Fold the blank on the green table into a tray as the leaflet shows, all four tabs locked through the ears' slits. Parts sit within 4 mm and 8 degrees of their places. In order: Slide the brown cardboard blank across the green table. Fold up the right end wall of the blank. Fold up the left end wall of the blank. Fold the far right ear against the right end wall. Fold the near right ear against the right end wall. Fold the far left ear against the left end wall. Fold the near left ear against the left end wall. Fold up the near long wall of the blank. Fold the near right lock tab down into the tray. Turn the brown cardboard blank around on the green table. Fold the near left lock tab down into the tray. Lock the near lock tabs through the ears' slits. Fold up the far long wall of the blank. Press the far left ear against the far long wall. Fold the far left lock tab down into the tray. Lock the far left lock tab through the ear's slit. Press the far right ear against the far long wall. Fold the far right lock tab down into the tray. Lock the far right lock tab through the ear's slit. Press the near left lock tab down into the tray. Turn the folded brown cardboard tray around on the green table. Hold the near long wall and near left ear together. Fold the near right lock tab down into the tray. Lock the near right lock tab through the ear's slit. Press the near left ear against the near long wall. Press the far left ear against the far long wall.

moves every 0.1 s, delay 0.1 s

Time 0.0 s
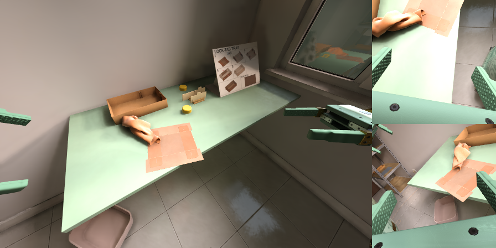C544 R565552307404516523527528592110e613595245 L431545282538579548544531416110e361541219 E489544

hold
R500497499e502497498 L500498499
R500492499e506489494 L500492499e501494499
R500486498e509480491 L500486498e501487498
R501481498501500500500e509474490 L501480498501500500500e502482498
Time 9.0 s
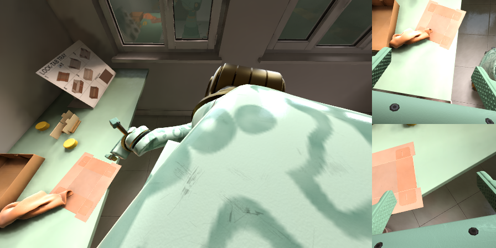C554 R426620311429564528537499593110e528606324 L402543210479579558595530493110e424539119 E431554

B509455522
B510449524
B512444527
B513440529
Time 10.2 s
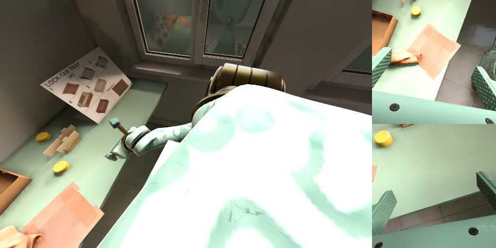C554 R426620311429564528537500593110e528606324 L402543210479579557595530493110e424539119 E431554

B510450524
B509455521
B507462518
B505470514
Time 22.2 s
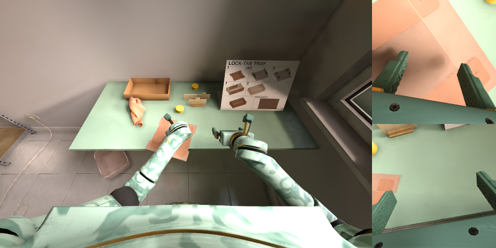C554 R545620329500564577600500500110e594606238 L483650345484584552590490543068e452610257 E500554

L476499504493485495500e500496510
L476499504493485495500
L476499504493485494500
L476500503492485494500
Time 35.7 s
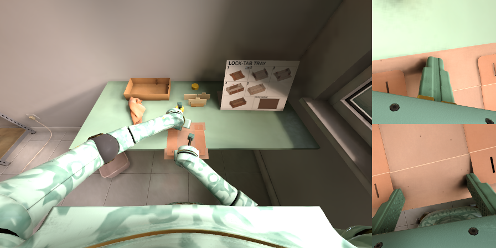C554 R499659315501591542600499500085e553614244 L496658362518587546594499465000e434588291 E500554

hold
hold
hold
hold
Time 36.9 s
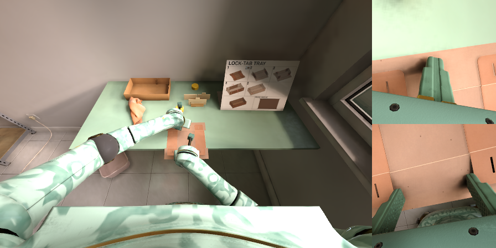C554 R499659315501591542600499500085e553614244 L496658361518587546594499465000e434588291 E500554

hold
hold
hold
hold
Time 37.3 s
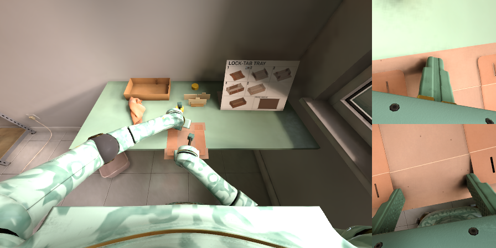C554 R499659315501591542600499500085e553614244 L496658362518587546594499465000e434588291 E500554

hold
hold
hold
hold
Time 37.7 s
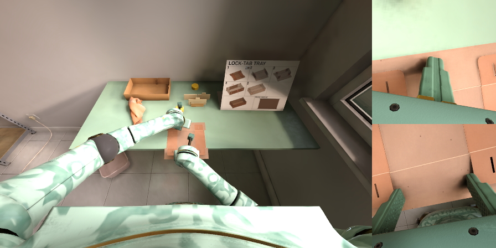C554 R499660315501591542600499500085e553614244 L496658362518587546594499465000e434588291 E500554

hold
hold
hold
hold
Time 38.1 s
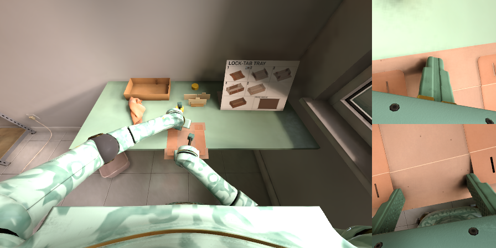C554 R499659315501591542600499500085e553614244 L496658362518587546594499465000e434588291 E500554

R500499500500500501509
R500497500
R500496500500500500513
R500494500
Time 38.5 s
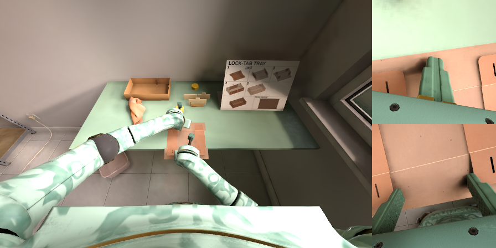C554 R499659315500591542600500500087e553614244 L496658362518587546594499465000e434588291 E500554

R499493500500500500514
R500494500
R501496501499500499513
R501496501499500499500
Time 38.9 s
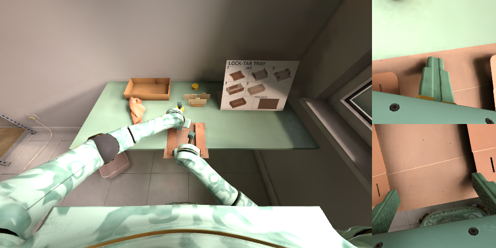C554 R499655316500590543600501500099e552614243 L496657362518587547594499465000e434588292 E500554

R501498501
R501497502
R501496501
R501497501
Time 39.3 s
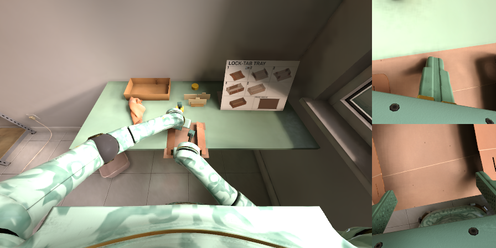C554 R499651315500591542600500500109e551614243 L496658362518587547594499465000e434588292 E500554

hold
hold
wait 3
R499500499 L500499500
hold
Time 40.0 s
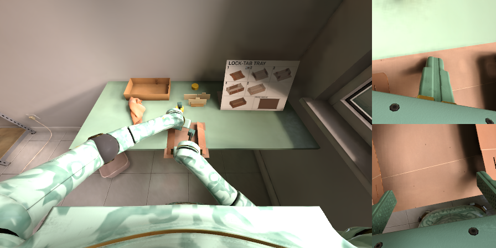C554 R499651316500591542600500500110e550614243 L496658361518587546594499465000e434588291 E500554

hold
hold
R503480502501500500500
R509464506502500500500 L500501500
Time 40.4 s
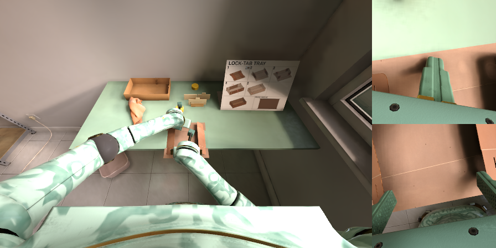C554 R499650315500591542600500500110e550614243 L496658362518587546594499465000e434588291 E500554

R521472516504500500500e512500508
R533489526506500500496
R541498532508500500500
R541500531508500500500
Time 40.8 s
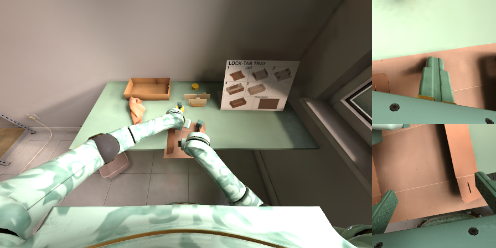C554 R509641324500588548600500500106e555613245 L496658362518587546594499465000e434588291 E500554

R537505529508500500500 L500500499
R532513525507500500500
R521524515
R508531505502500500497
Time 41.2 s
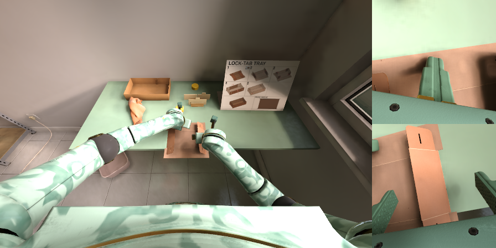C554 R524645335500582557600500500106e571612250 L496658362518587546594499465000e434588291 E500554

R501529500
R500522499
R500512499
hold
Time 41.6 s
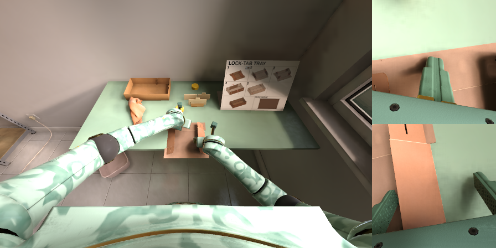C554 R525656336500582558600500500103e574611251 L496658362518587546594499465000e434588291 E500554

hold
hold
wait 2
R502499499500500500497
R504498499500500500485
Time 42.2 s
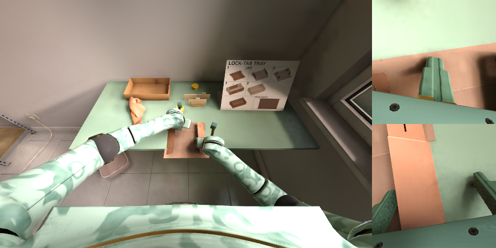C554 R525656336500582558600500500102e575611251 L496658362518587546594499465000e434588291 E500554

R503497500
R501495500500500500488
R500493500
R500492500500500500484
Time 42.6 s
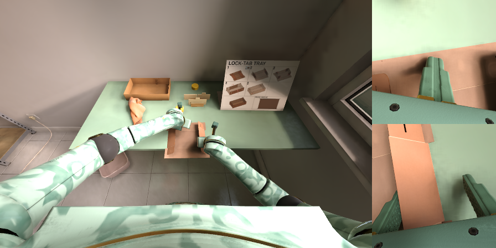C554 R526655335500582558600500500076e575611250 L496658361518587546594499465000e434588291 E500554

R499491500
R499491500500500500482
R500493500
R500494500500500500482
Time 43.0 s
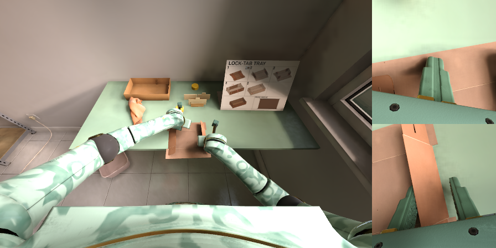C554 R526652335500582558600500500042e575611251 L496658361518587546594499465000e434588291 E500554

R500495500
R500497500500500500488
hold
R500501500500500500496
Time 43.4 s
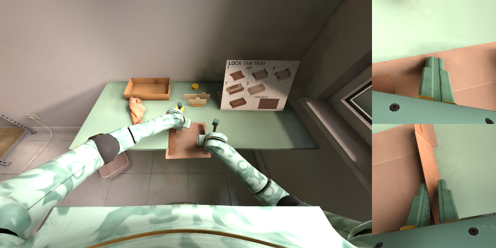C554 R526650336500582558600500500012e575611251 L496658361518587546594499465000e434588291 E500554

R500502499
R500504499500500500497
hold
hold
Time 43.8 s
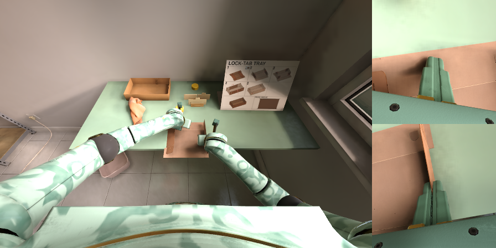C554 R526650336500581558600500500000e575611251 L496658362518587546594499465000e434588292 E500554

R500503499499500500500
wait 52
L500480500500500500518
L499461498500499500540
L493456492501497500539
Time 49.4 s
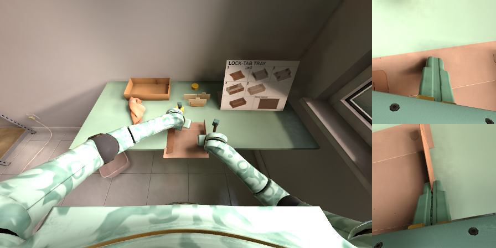C554 R526650336500582558600500500000e575611251 L496655361518587546594499465002e433588292 E500554

L486466485501494500530
L477481475502491500500
L470494468503488500522
L466501464503486500500
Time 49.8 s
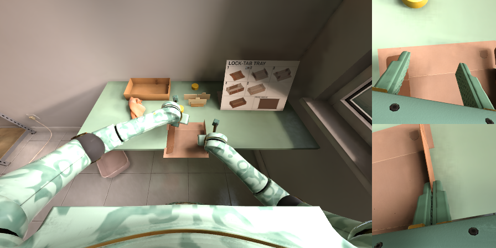C554 R526650336500582558600500500000e575611251 L490641355514586550596500473063e422587290 E500554

L466503463503485500518
L469508466503486500500
L473516471503488500500
L483526482
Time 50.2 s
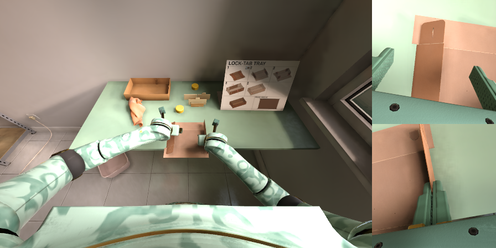C554 R526650336500582558600500500000e575611251 L477642341504583556600500493104e409593279 E500554

L493532493500497500500
R500503500 L498528500500499500500
L500522500
L500511500
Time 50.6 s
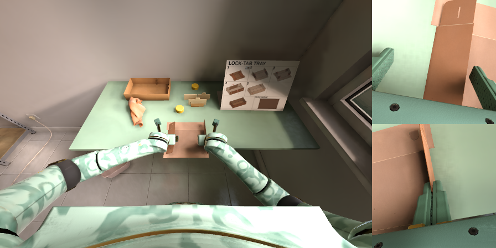C554 R526650336500582558600500500000e575611251 L472654336501582557600500499104e408596274 E500554

L500504500
L500500500
hold
L500499500500500500496
L498499500
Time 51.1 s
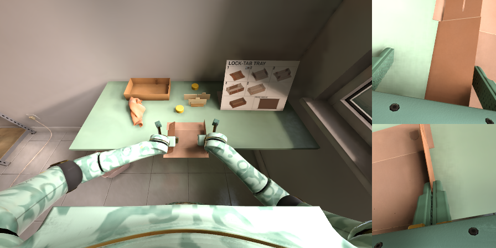C554 R526650336500582558600500500000e575611251 L472657336501582557600500499104e408597273 E500554

L497499500500500500484
L497497500
L498495500500500500488
L500493501
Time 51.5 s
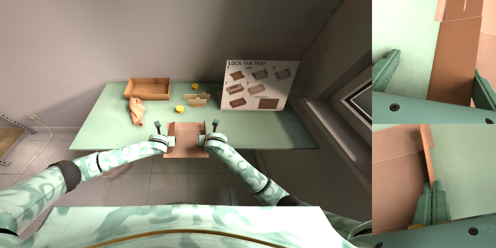C554 R526650336500582558600500500000e575611251 L471656336501582557600500499088e407596273 E500554

L500492501500500500484
L500491500
L500492500500500500482
L501493500
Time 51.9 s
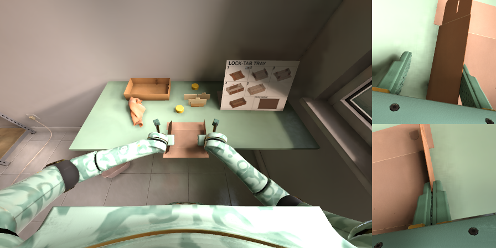C554 R526650336500582558600500500000e575611251 L471653336501582557600499499060e407596273 E500554

L501494500500500500482
L500496500
L500497500500500500488
L500499500
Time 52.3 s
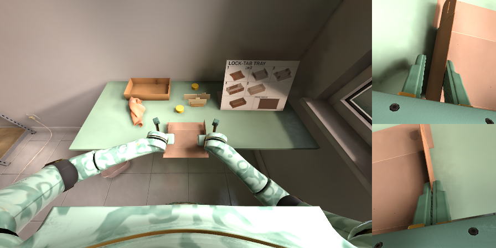C554 R526650336500582558600500500000e575611251 L471650336501582557600499499024e406595274 E500554

L500501500500500500496
L500503500
L500503500
L500502500
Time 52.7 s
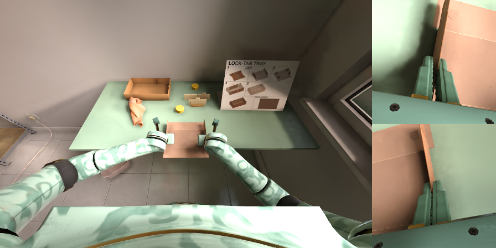C554 R526650336500582558600500500000e575611251 L471651336501582557600499499006e406595274 E500554

hold
hold
L500500500500500500494
hold
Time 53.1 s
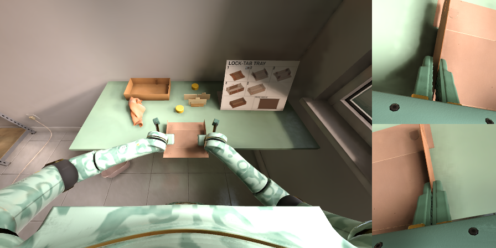C554 R526650336500582558600500500000e575611251 L471651336501582557600499499006e406595274 E500554

hold
hold
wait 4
R500503500499500500520
hold
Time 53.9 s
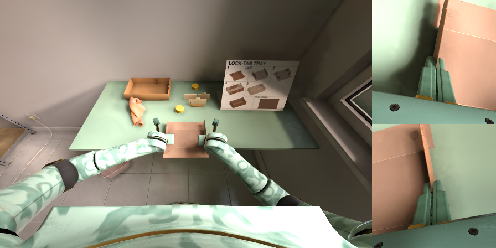C554 R526650336500582558600500500000e575611251 L471651336501582557600499499000e406596274 E500554

R500502500500500500500
hold
R501487500500500500513e496501498
R501466501499500500500
